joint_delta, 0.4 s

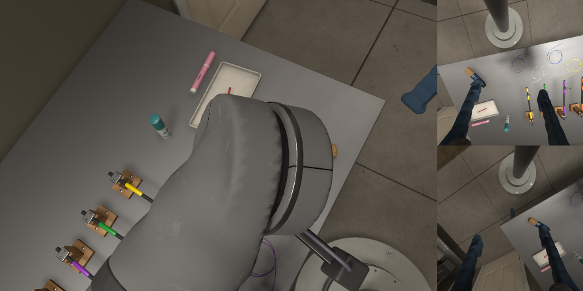R joints 108 55 -78 129 -112 130 -142, 354 -218 1135, 0 0 -100, 12 99 0, 124. L joints 114 36 -91 118 -104 114 -142, 401 109 1126, 0 0 -100, 12 99 0, 124. Camera 352 144 1579, 34 -14 -93, -69 -71 -15

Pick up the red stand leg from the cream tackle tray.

R376522560442534363634460 L440532528483510435533458
